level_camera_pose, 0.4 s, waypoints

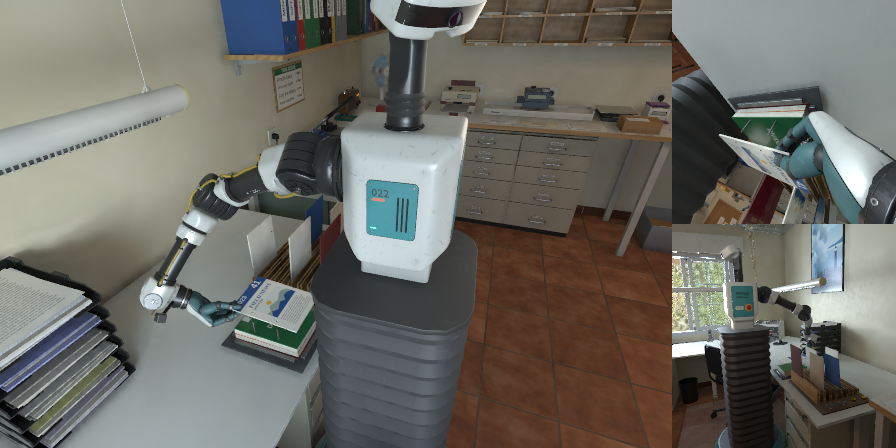R -309 742 791, 98 -5 18, 6 100 -4, 0, tips 15 39 124, 21 53 126, 5 52 124, -13 49 121, -26 53 107. Base. Camera 864, -2 51 86, 100 4 0
R423686448598495518506600496000t500500500i500500500m500500500r500500500l500500500 B500500500

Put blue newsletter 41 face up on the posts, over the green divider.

R423688447599497516504600494000t501533483i498477489m500494497r501496498
